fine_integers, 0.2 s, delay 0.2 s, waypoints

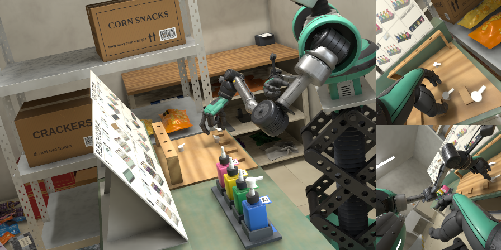R 197 -6 183, -59 80 -1, 80 59 -1, 51, tips 15 14 124, 24 80 126, 6 80 125, -10 40 66, -21 39 60. L 482 41 63, 0 1 -100, -90 -43 -1, 50, tips 15 -14 124, 24 -79 125, 7 -79 125, -10 -40 66, -21 -39 60. Base. Camera 200 1676 707, 22 -91 -34, -97 -17 -17
19728,-565,18331,-7405,-14535,-7210,5107,1505,1383,12448,2368,7983,12555,644,7996,12538,-967,3989,6606,-2150,3894,5956,48152,4133,6345,-26479,16715,20,5030,1539,-1368,12448,2358,-7873,12513,659,-7924,12489,-954,-4007,6581,-2099,-3929,5971,0,0,0

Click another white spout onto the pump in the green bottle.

19767,-605,18390,-7459,-14596,-7226,5083,1530,1379,12457,2369,7998,12557,601,7970,12530,-973,4005,6609,-2137,3923,5977,48274,4105,6264,-26458,16748,-16,5091,1542,-1375,12449,2358,-7888,12515,660,-8015,12482,-958,-3999,6571,-2167,-3936,5927,6,-18,2
